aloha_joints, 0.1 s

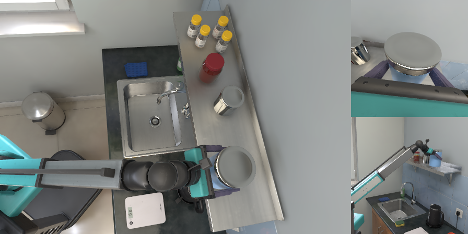R joints 58 128 321 12 -70 -10, 567 -723 1615, 61 -61 -51, -71 -71 0, 116. Torso joints 715. Camera 337 -548 2359, 33 8 -94, 59 -80 13
[1.006, 2.234, 0.321, 0.201, -1.218, -0.182, 0.90, 0.715]

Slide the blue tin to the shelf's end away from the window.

[1.013, 2.233, 0.322, 0.207, -1.217, -0.188, 0.83, 0.716]
